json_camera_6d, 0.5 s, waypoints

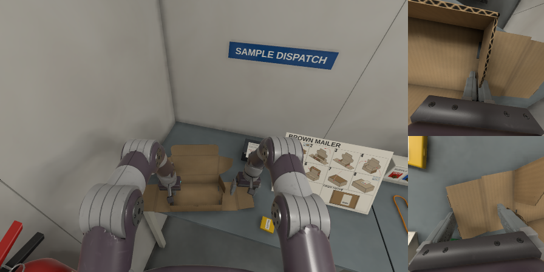R 183 267 933, -14 76 64, -99 -8 -11, 94. L -150 270 953, 1 61 79, -100 0 1, 7. Base. Camera 873, 0 -72 -69
{"right": {"position": [0.183, 0.267, 0.933], "rotation": [0.030, 0.649, -0.760, -0.990, -0.084, -0.111], "gripper": 0.094}, "left": {"position": [-0.150, 0.270, 0.953], "rotation": [-0.007, 0.790, -0.613, -1.000, -0.001, 0.010], "gripper": 0.007}, "base": [0.000, 0.000, 0.000]}

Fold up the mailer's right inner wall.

{"right": {"position": [0.166, 0.234, 0.906], "rotation": [0.069, 0.558, -0.827, -0.970, -0.157, -0.187], "gripper": 0.093}, "left": {"position": [-0.148, 0.277, 0.958], "rotation": [-0.009, 0.788, -0.616, -1.000, 0.003, 0.018], "gripper": 0.005}, "base": [0.000, 0.000, 0.000]}
